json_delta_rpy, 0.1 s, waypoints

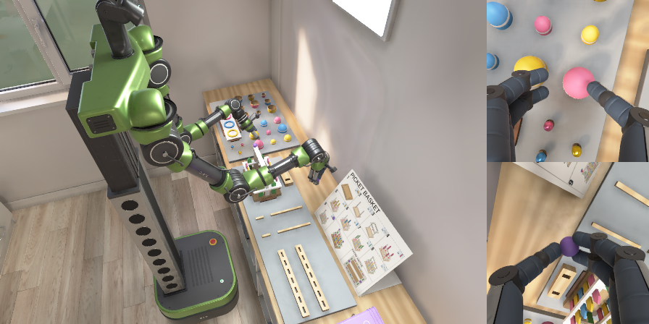R 680 -116 948, -2 -3 -100, -85 -53 3, 10, tips 0 -15 144, 12 14 146, -12 11 146. L 530 367 867, 45 18 -88, 16 -98 -12, 43, tips 0 31 145, 12 -30 146, -12 -29 146. Base. Camera 178 -983 2070, 13 69 -71, 96 -26 -7

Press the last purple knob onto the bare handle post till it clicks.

{"right": {"position": {"x": -15.5, "y": 8.3, "z": 65.2}, "rotation": {"roll": -0.4, "pitch": 1.1, "yaw": 10.5}, "grip": 0.00, "thumb": {"thumb_x": 0.0, "thumb_y": 8.8, "thumb_z": -3.8}, "index": {"index_x": 0.0, "index_y": -8.8, "index_z": -3.8}, "middle": {"middle_x": 0.0, "middle_y": -6.9, "middle_z": -3.0}}, "left": {"position": {"x": -0.3, "y": -0.2, "z": -0.3}, "rotation": {"roll": 0.0, "pitch": -0.2, "yaw": -0.1}, "grip": 0.35, "thumb": {"thumb_x": 0.0, "thumb_y": 0.3, "thumb_z": -0.3}, "index": {"index_x": 0.0, "index_y": -0.4, "index_z": 0.1}, "middle": {"middle_x": 0.0, "middle_y": -0.1, "middle_z": -0.1}}, "base": {"forward": -0.6, "left": -0.2, "turn_left": 0.0}}
